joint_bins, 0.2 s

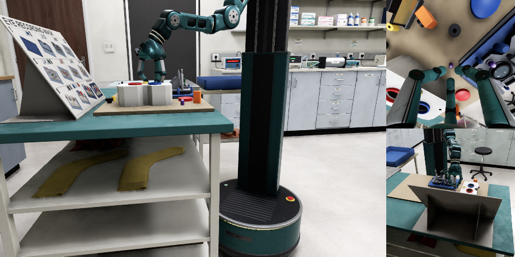R joints 29 27 65 -10 -53 -164, 526 -270 928, 0 0 -100, -74 67 -1, 21, tips 0 -19 152, 16 9 153, -16 9 153. Torso joints 836. Base. Camera 1328 317 1014, -86 -45 -26, -46 89 -1

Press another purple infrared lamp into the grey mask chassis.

128 129 114 126 141 131 37 128 128 128 128 128 128 128 128 128 128 128 128 128
